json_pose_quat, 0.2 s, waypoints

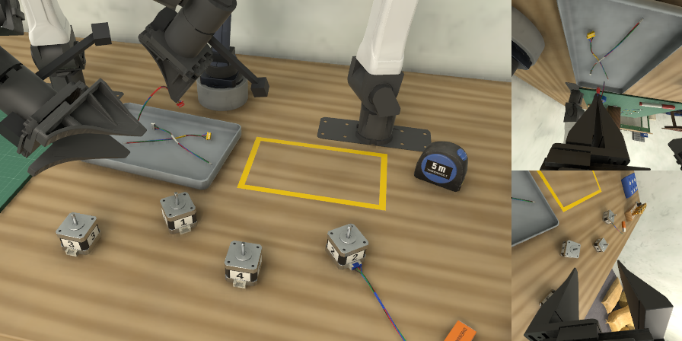R 353 -18 148, 10 79 -61, 27 57 78, 68. L 170 -24 102, -11 -62 -78, 99 -15 -3, 1. Camera 797 250 509, -75 -17 -64, -22 97 0
{"right": {"position": [0.353, -0.018, 0.148], "rotation": [0.016, -0.142, -0.885, -0.442], "gripper": 0.068}, "left": {"position": [0.170, -0.024, 0.102], "rotation": [0.207, 0.713, 0.618, -0.260], "gripper": 0.001}}

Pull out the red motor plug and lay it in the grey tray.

{"right": {"position": [0.353, -0.017, 0.150], "rotation": [0.027, -0.150, -0.881, -0.448], "gripper": 0.067}, "left": {"position": [0.163, -0.011, 0.042], "rotation": [0.186, 0.721, 0.619, -0.248], "gripper": 0.000}}
